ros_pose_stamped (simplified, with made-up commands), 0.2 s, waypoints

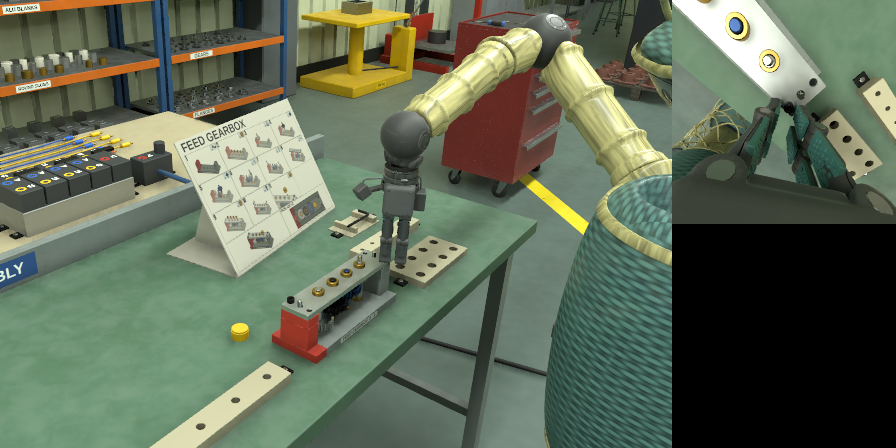R 519 44 935, 1 0 -100, 50 -87 0, 20. Base. Camera -39 1022 1527, 52 -73 -44, -80 -60 4
pose: {position: {x: 0.5191, y: 0.0441, z: 0.9347}, orientation: {x: -0.966, y: -0.257, z: -0.003, w: 0.000}}
gripper: {position: 0.0197}
base: {forward: 0.0000, left: 0.0000, turn_left: 0.000}

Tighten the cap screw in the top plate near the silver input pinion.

pose: {position: {x: 0.5230, y: 0.0386, z: 0.9345}, orientation: {x: -0.903, y: -0.429, z: -0.002, w: -0.003}}
